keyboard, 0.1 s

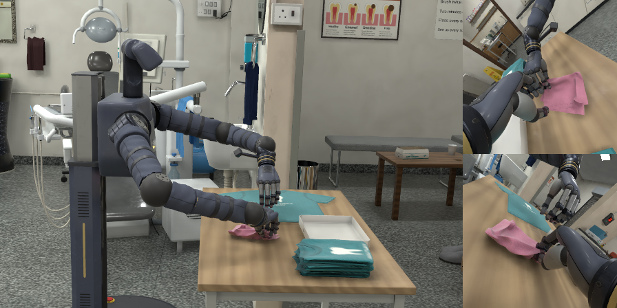R 129 676 1910, 16 88 44, 30 -47 83, 0, tips 15 43 122, 22 55 126, 5 53 125, -13 47 122, -27 49 110. L 129 601 2001, 0 99 -12, -4 12 99, 31, tips 15 -24 124, 21 -70 125, 4 -70 125, -12 -70 122, -28 -72 109. Base. Camera 705, 1 21 98, 100 -3 0

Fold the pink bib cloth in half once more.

L> d10 f1 k1 q2 x1
